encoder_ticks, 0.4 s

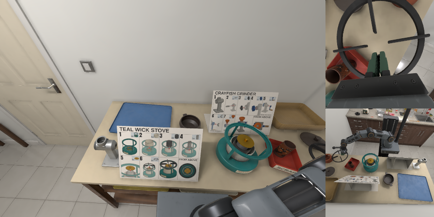R joints 70 63 47 8 43 -17, 318 -662 139, 24 -40 -88, -85 -53 1, 6. Torso joints 578. Base. Head 2 43. Camera 23 168 751, 73 3 -68, 4 -100 0
2845,2770,2582,2138,2532,1855,6,578,0,0,2048,2072,2537

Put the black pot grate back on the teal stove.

2828,2588,2742,2152,2551,1830,0,578,0,0,2048,2071,2537
